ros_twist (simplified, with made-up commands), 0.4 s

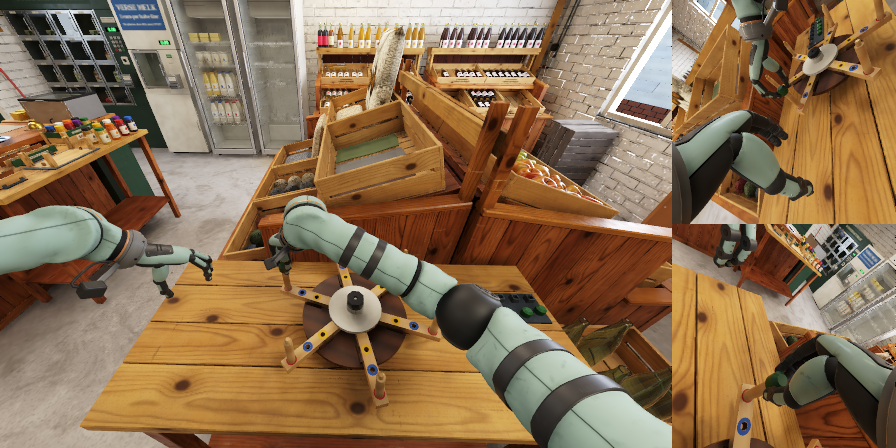R 533 133 980, -2 1 -100, 77 64 -1, 20, tips 14 22 105, 17 56 106, 3 55 105. L 452 305 1012, 0 0 -100, -63 77 0, 58, tips 13 -3 105, 18 -75 105, 3 -75 105. Base. Head 1 32. Camera 134 4 1412, 79 1 -61, 1 -100 0

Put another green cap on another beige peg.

right_twist: {linear: {x: -0.001, y: -0.001, z: 0.016}, angular: {x: 0.00, y: 0.00, z: 0.00}}
right_gripper: {position: 0.036}
right_thumb: {thumb_x: -0.001, thumb_y: -0.021, thumb_z: -0.002}
right_index: {index_x: 0.000, index_y: 0.021, index_z: 0.000}
right_middle: {middle_x: 0.000, middle_y: 0.023, middle_z: 0.001}
left_twist: {linear: {x: 0.000, y: 0.000, z: 0.000}, angular: {x: 0.00, y: 0.00, z: 0.00}}
left_gripper: {position: 0.059}
left_thumb: {thumb_x: 0.000, thumb_y: 0.000, thumb_z: 0.000}
left_index: {index_x: 0.000, index_y: 0.000, index_z: 0.000}
left_middle: {middle_x: 0.000, middle_y: 0.000, middle_z: 0.000}
cmd_vel: {linear: {x: 0.000, y: 0.000}, angular: {z: 0.000}}
head: {pan: 0.00, tilt: 0.00}
